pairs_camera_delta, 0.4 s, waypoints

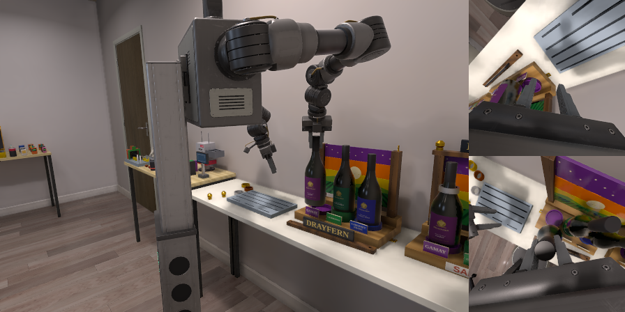R 333 -46 1167, 11 86 50, 98 0 -22, 29. L 184 63 1333, 38 92 13, 13 -19 97, 41. Base. Camera 542, -4 -98 -19

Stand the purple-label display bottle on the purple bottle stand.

R: position x=+46 y=-6 z=+62 rotation rx=+0.5 ry=+7.5 rz=+1.5 grip=-6 | L: position x=+0 y=+0 z=-1 | base forward=+0 left=+0 turn_left=+0.0
